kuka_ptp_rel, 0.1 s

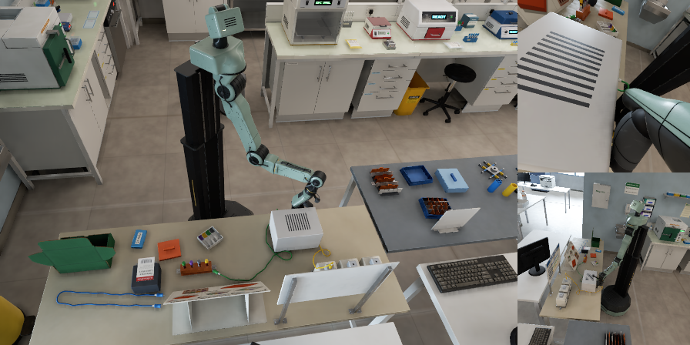R joints -10 19 76 -12 -107 164, 576 24 50, 39 3 -92, -82 -44 -36, 1, tips 20 41 127, 24 69 130, 8 55 76, -13 52 67. Torso joints 821. Base. Camera 892 -1017 1571, -34 56 -75, 82 58 6

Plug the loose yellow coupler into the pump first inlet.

PTP_REL {A1 0.14, A2 0.09, A3 -0.12, A4 -0.02, A5 0.06, A6 -0.14}
GRIP(0.0)
